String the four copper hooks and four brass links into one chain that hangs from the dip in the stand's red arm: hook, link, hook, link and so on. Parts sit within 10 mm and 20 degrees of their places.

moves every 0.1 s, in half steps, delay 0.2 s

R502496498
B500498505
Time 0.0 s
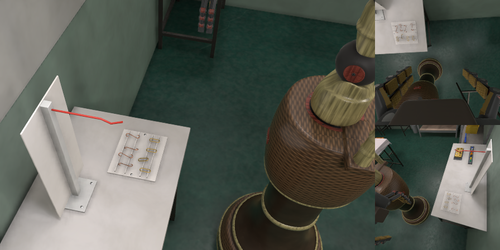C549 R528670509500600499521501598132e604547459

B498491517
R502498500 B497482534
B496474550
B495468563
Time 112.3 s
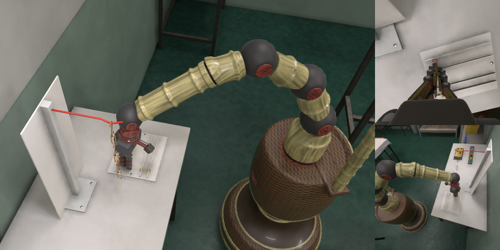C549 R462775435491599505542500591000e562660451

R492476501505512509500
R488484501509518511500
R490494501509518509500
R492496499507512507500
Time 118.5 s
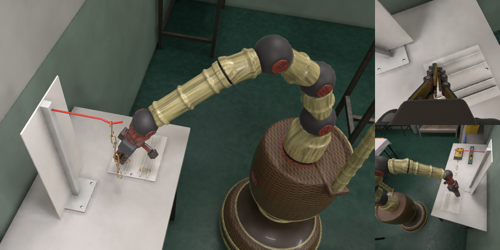C549 R457768437465592518547501588000e570654449

R526490489529472493500
R526492489529472495500
R526492489529472495500
R526490489529470495500
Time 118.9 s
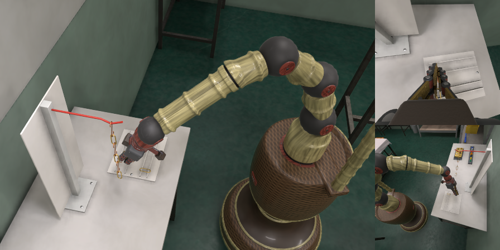C549 R462766434464589528530483594000e573653446

R526490487529470493500
R526492487529470493500
R528492489529472495500
R526492489529470495500
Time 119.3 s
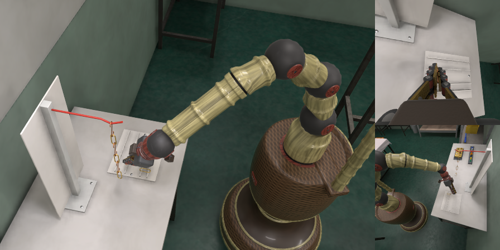C549 R467765431460584537509464593000e577652442

R526490489529470495500
R526492489529472495500
R526492487529472495500
R526492487529472495500
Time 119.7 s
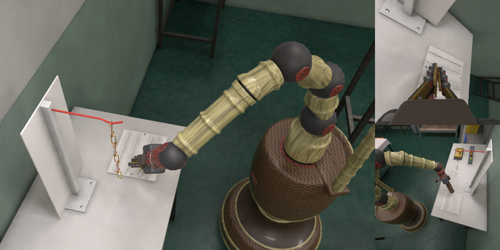C549 R472764429455577545489445583000e580651439

R526490487529470493500
R526490487529470493500
R524490485529470495500
R522488485529472495500
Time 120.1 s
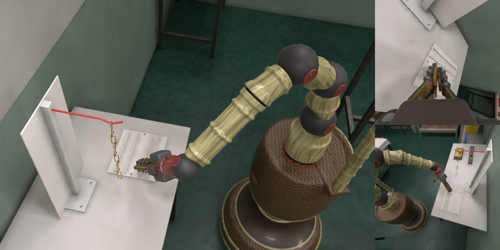C549 R477763426448569549471431566000e584650436

R518486482529472495500
R516486482529472495500
R515488480529470495500
R515486478529470493500
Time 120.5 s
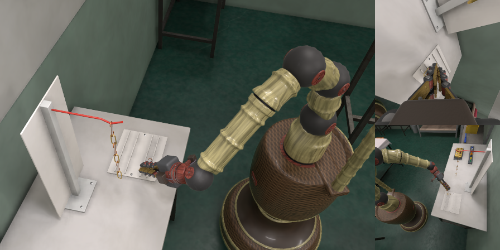C549 R480761422440561551457421544000e587650434

R515484478529470495500
R513484479529470495500
R508486481529470495500
R500486482529472495500
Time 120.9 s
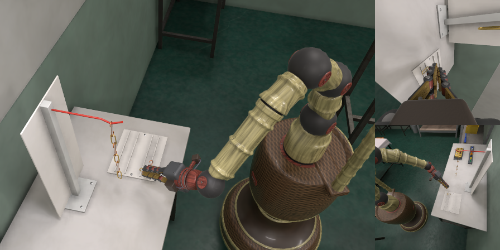C549 R483759417431553549447417517000e591649432

R494486483529472495500
R488486484529470495500
R482486486529470495500
R479486487529470495500
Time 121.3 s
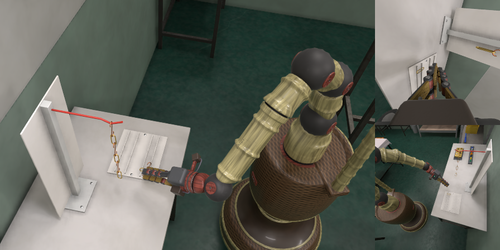C549 R483756413423546544444418488000e592649431

R477486487529470493500
R477486487529470495500
R477484487529470495500
R479484487529470495500
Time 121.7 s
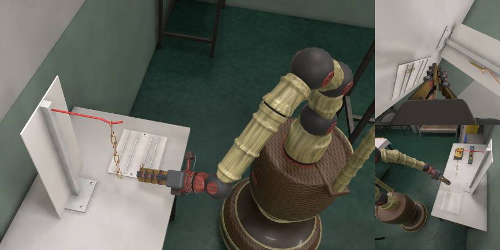C549 R478754410417542536446426460000e592649431

R479482487529470495500
R479482487527470495500
R479482487527470495500
R481480488529470495500
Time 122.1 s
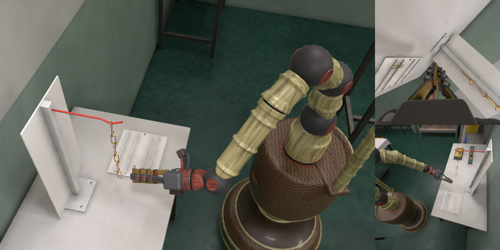C549 R473752407411538526454438436000e592648433

R481480488529470495500
R483480488527472495500
R485482490523476497500
R491488495516482498500
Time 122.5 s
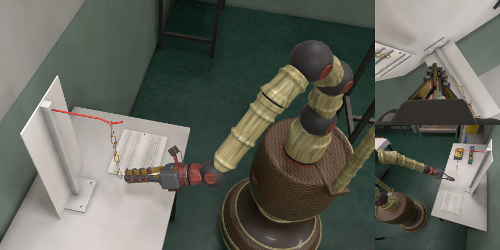C549 R469749404408537515468454417000e592647436

R496492498508490499500
hold
hold
R502496502500500500500
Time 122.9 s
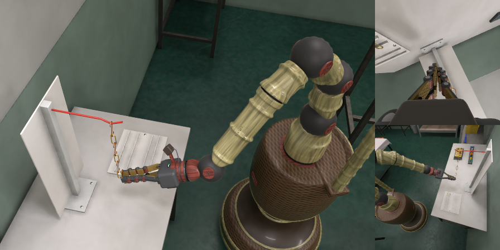C549 R467747403408538509476464410000e592646438

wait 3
R500494500
R500492496
R499492494
R499492492
R499492492
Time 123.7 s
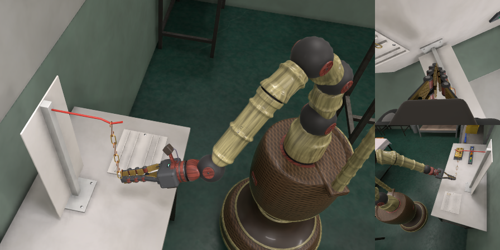C549 R467746402408538509476464410000e592646438

R501494490
R499496490
R499496492
R499500494
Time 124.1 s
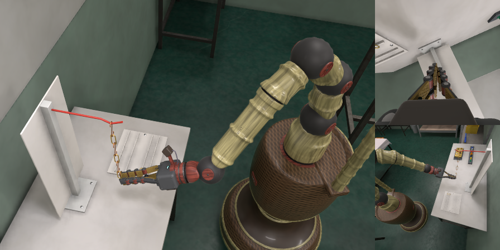C549 R466746400408538509476464410000e592646437

R500502496
R500506496
R500506498
R502508500
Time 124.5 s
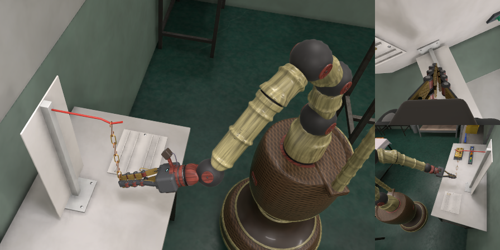C549 R466746398408538509476464410000e591646436

R502506502
R502504502
hold
R502500502
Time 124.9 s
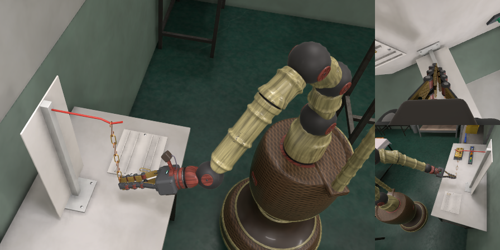C549 R466749398408538509476464410000e590647435

R502500502
hold
R502502502
R502496502
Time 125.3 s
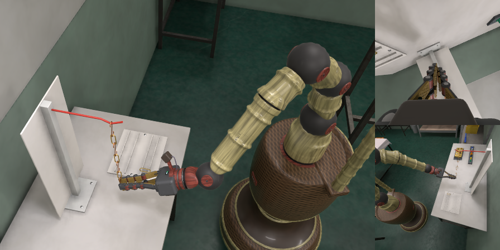C549 R466749398408538509476464410000e590648434

hold
hold
hold
hold
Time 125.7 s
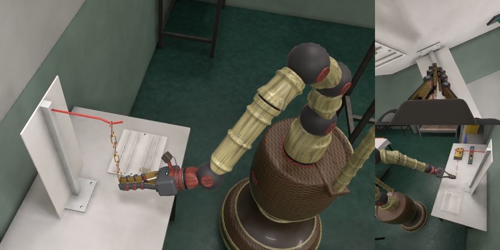C549 R466749398408538509476464410000e590648434

hold
R502496502500500500510
R502496502500500500504
hold
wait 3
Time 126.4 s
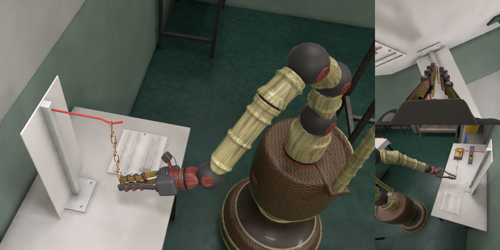C549 R466749398408538509476464410014e590648434

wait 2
R504496502
R512496501
R524494501
R536492500498502500500
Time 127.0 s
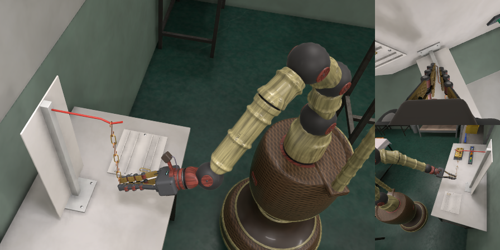C549 R466749398408538509476464410010e590648434

R540492503494506499511
R531494510486512500500
R520500517480520502500
R509504521474526501500
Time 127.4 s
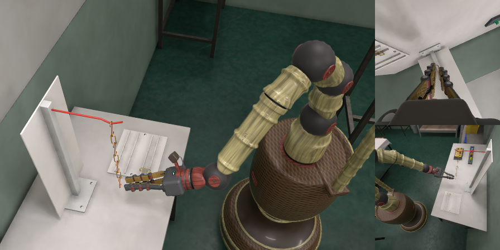C549 R472748397408538510475462411010e594646435

R503504523472528501500
R501502526470530500500
R503502527470530500500
R503502527469530502500
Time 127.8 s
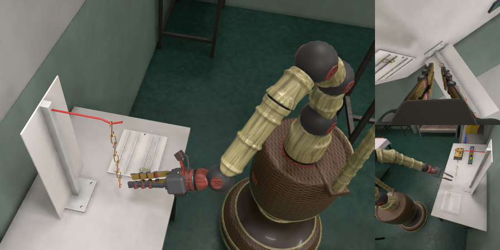C549 R474749401410540518462448423021e594646434

R503504527469528502500
R503506527470530500500
R503504525470530500500
R503504525470530500500
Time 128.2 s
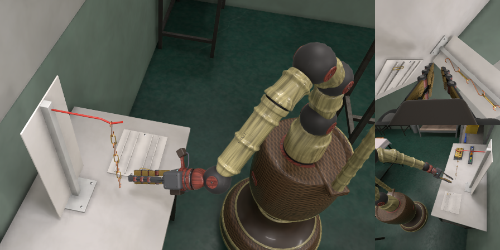C549 R475751406414543527449434445021e593647434

R503504525470528500500
R503502525469528502500
R503502525469530502500
R505504527470530500500
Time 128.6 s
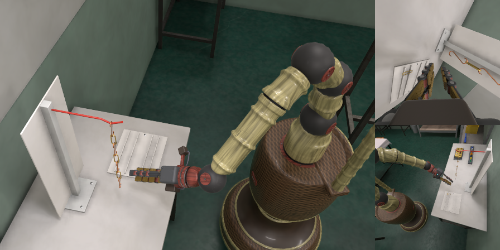C549 R475752410420550535441425472021e592647434

R503504527470530500500
R503502525470530500500
R503502525472530501500
R503504525472528501500
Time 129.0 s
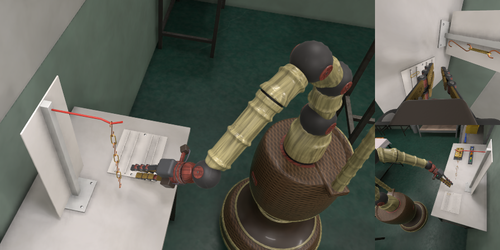C549 R476754415428557539439421501021e591647435

R503506525469528502500
R503504525469530502500
R505504525470530500500
R503504525470528500500
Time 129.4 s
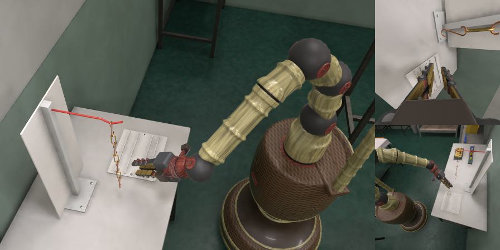C549 R476755419435564541443424530021e591646437

R503504525470528500500
R503502525470530500500
R503502525470530500500
R503504525469530502500
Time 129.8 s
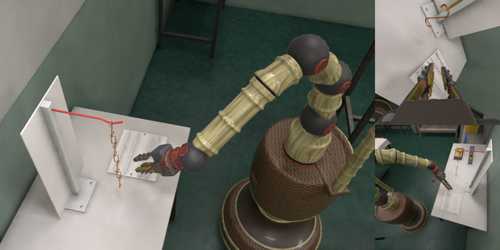C549 R476757424443573539452432556021e590645440

R503504523469528502500
R504506521470528500500
R504508517470528500500
R502514514470530500500
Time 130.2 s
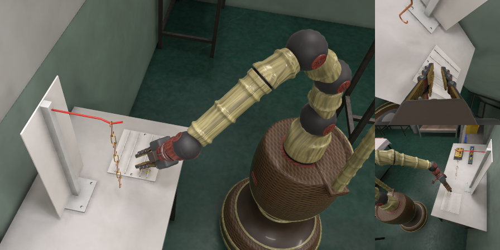C549 R476758428449579535465444575021e590644444

R503516510469530502500
R501518506469530502500
R504518502470528500500
R502520500470528500500
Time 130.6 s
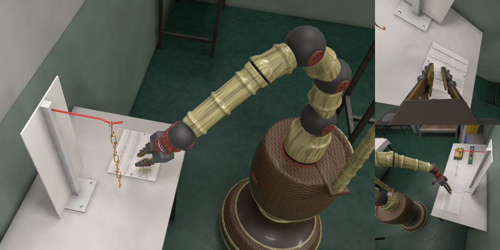C549 R477761431455586526485464592021e589644447

R502520500470528500500
R502520502472528501500
R502516502474526501500
R502512500480520502500
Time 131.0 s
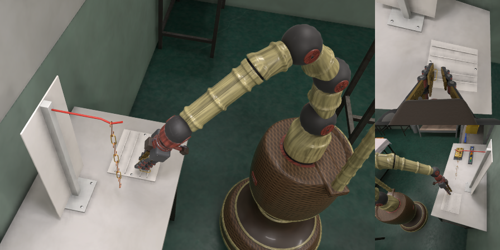C549 R477766431459590516505484599021e587644449

R502506502486512502500
R502502502
R504500502498502500500
hold
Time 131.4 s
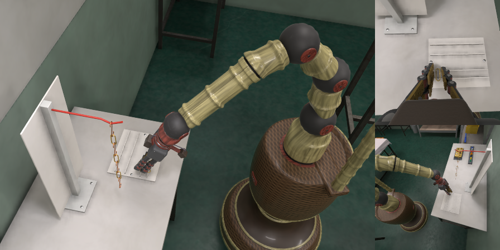C549 R477769430460591509519499598021e587645451

R502496500
hold
R502498502
R504502502
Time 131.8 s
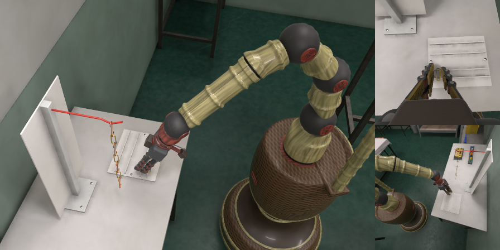C549 R477769430460591509520499598021e586645451

R504510502
R504514502498500500500
R504518502
R502516502
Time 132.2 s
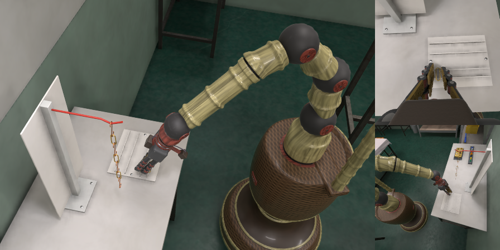C549 R477771431460591509520499598021e586645451

R502514502
R500508502
R502502502
hold
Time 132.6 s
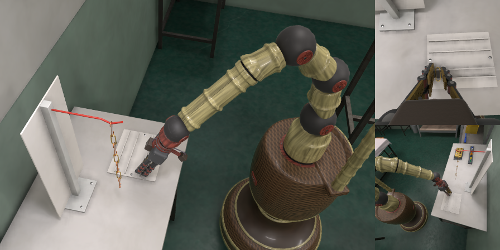C549 R477775431460591508520500598021e584647451

R502500502500500500489
hold
hold
hold
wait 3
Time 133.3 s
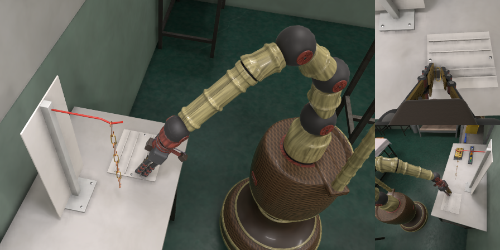C549 R477775430460591508520501598019e584647451

hold
R501500504500500500494
hold
hold
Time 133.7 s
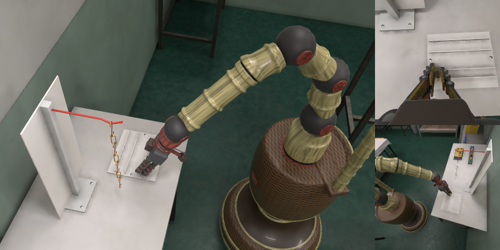C549 R477775430460591508520500598014e584647451

R502494502
R504484502
R502470502498500500500
R500458500496504498500
